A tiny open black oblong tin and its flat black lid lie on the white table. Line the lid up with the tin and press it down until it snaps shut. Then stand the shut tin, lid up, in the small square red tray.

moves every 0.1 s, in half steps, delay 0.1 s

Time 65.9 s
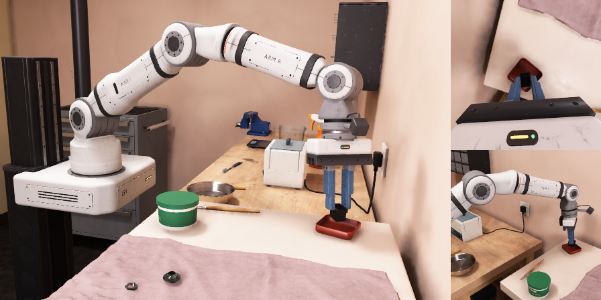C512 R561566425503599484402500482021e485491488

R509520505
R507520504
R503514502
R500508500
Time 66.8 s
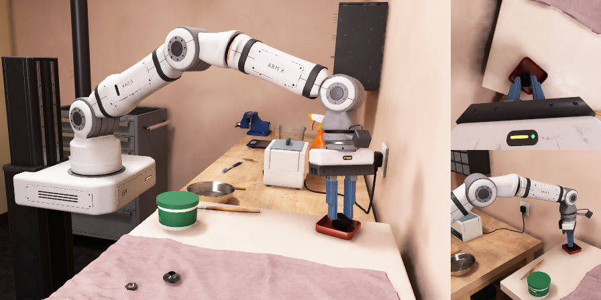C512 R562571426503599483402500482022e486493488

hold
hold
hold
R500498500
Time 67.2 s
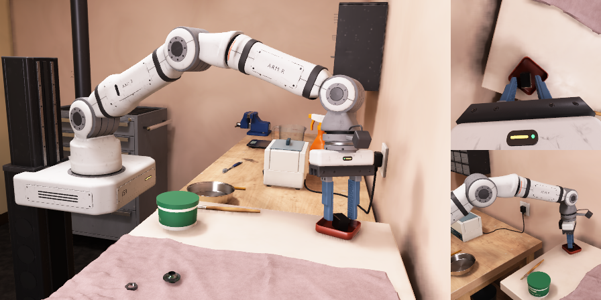C512 R562571426503599483402500482038e486493488

R500490500
R500480500
R499458502
R498436503
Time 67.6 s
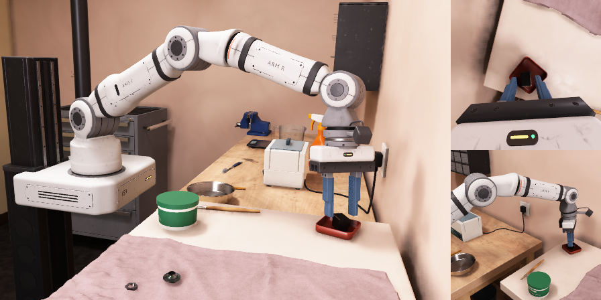C512 R562567426503599483402500482038e486492489

R499420506
R498418508
R499434506
R500458504
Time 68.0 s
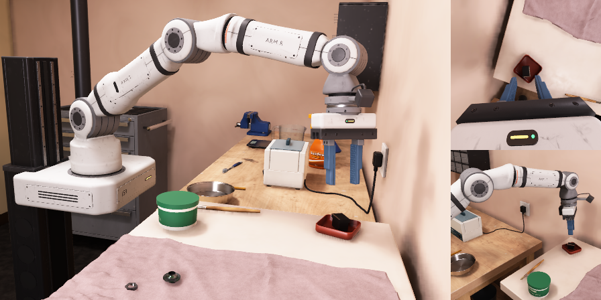C512 R562552427503599483402500482038e484489490

R499482502
R500494500
hold
hold
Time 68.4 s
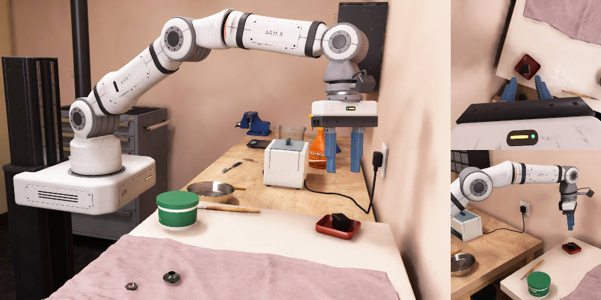C512 R562548427503599483402500482038e484488491

hold
hold
hold
hold
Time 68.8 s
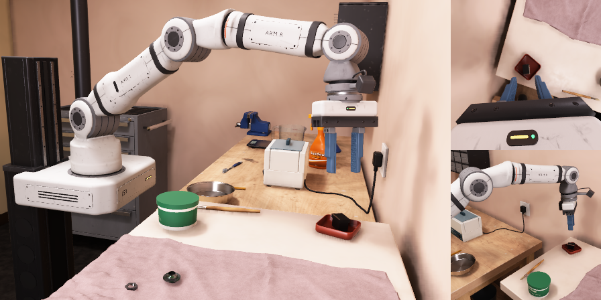C512 R562548427503599483402500482038e484488491

hold
hold
hold
hold
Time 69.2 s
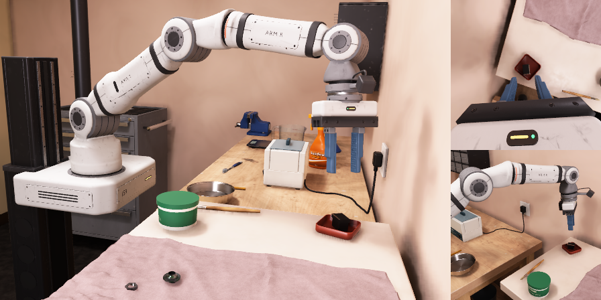C512 R562548427503599483402500482038e484488491

done
